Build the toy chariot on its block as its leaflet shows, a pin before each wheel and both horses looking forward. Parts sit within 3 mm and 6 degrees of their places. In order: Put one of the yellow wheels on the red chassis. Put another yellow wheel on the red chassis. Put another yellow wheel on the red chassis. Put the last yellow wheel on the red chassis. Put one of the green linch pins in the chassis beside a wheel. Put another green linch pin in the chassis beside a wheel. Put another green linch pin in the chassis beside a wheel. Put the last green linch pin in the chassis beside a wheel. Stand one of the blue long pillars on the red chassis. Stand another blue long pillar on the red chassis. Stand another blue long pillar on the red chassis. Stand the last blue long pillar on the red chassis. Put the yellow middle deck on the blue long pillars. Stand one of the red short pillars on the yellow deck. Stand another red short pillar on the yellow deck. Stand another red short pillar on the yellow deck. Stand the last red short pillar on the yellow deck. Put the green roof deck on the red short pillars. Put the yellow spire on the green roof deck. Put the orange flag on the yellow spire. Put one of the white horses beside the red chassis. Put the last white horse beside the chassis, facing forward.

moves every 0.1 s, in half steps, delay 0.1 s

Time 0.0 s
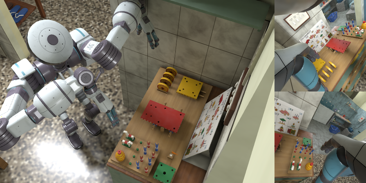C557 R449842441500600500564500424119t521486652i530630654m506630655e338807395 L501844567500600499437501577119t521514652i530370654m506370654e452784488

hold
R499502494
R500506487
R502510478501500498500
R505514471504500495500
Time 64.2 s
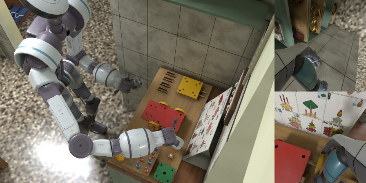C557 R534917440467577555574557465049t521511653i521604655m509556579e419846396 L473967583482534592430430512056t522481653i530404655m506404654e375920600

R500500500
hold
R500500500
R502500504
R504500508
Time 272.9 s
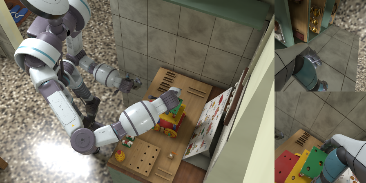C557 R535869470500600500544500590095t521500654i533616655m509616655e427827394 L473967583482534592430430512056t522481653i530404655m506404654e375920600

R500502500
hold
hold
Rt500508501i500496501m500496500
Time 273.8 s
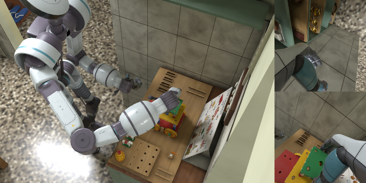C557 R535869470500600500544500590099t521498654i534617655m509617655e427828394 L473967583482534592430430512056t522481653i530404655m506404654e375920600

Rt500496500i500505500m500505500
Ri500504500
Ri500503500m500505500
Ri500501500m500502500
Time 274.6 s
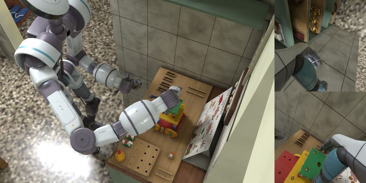C557 R535864470501600500544500590110t521493654i534623655m509623655e427826394 L473967583482534592430430512056t522481653i530404655m506404654e375920600

R454454467500530500500t500501500i500497500m500497500
R426482445500540500500t500504500i500494500m500494500
R407512428500546500500t500507500i500491500m500491500e375488433
R398534423502550501500t500509500i500490500m500490500e358490435
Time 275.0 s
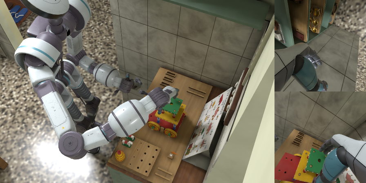C557 R522858460501600499567500574099t521497654i534617655m509617655e409820383 L473967583482534592430430512056t522481653i530404655m506404654e375920600

R396548422502552501500t500509500i500490500m500489500
R398550423500554500500t500508500i500490500m500490500
R399552424500554500500t500508500i500497500m500495500
R398554426500552500500t500507500i500497500m500497500
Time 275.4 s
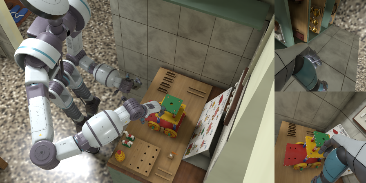C557 R501868444500600500590500544077t521508654i534605655m509605655e379818373 L473967583482534592430430512056t522481653i530404655m506404654e375920600

R396554425502552501500t500500499m500498500
R398554423502554501500t500496500i500500499
R399556424499554502500t500499500i500499500
R401562426499554502500t500500499i500500499
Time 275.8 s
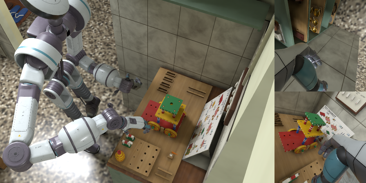C557 R480879428500600500600500507076t521508654i534605654m509604655e352814372 L473967583482534592430430512056t522481653i530404655m506404654e375920600

R409572432499552502500t501508499i500497500m500496499
R418584439500552500500t500499500i500499500m500500499
R436594453499548502500t500501500m500501500
R459596468499544502500t499500500
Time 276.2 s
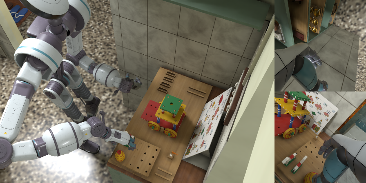C557 R463896415500600501596500471072t521510653i534603654m509603654e337810373 L473967583482534592430430512056t522481653i530404655m506404654e375920600

R481582485499532502500t500502500
R495556494499518502500
R500528500
hold
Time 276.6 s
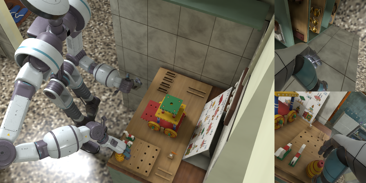C557 R461907413500600501590501456071t521512653i534603654m509604655e339813373 L473967583482534592430430512056t522481653i530404655m506404654e375920600

hold
hold
hold
R501500498
hold
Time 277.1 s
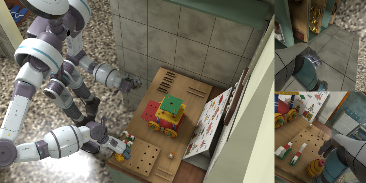C557 R460908413499600500590501456071t521512653i534603654m509604655e340814373 L473967583482534592430430512056t522481653i530404655m506404654e375920600

R501500498
R501500498
hold
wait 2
R500516500500500497500
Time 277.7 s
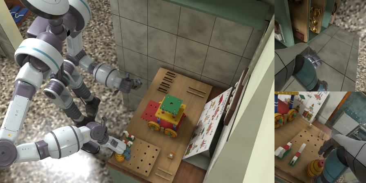C557 R461908413499600500590501457071t521512653i534603654m509604655e340814373 L473967583482534592430430512056t522481653i530404655m506404654e375920600

R500534500
R498546499
R500544500e514510498
R500536500
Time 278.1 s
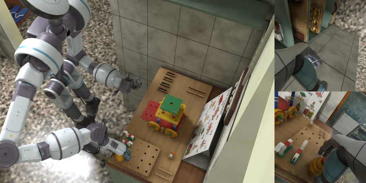C557 R461916413500600500590500456071t521512653i534603654m509604655e342817373 L473967583482534592430430512056t522481653i530404655m506404654e375920600

R500524500
hold
hold
hold
